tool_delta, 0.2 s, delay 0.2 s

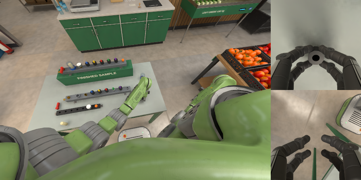R 478 665 262, 0 100 0, -81 0 -58, 22, tips 18 -19 146, 18 19 147, -18 19 146, -18 -19 146. L 70 791 343, 0 100 0, 18 0 98, 11, tips 19 13 146, 18 -13 146, -18 -14 145, -18 15 146. Base. Head -10 62. Camera 1635, 0 88 47, 100 0 0

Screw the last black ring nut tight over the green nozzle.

R500500500500500500499t500500500i500499500m500500500r500500500 L500500485500500498490t500494498i500508497m500508497r500490497 B500500500 E500500
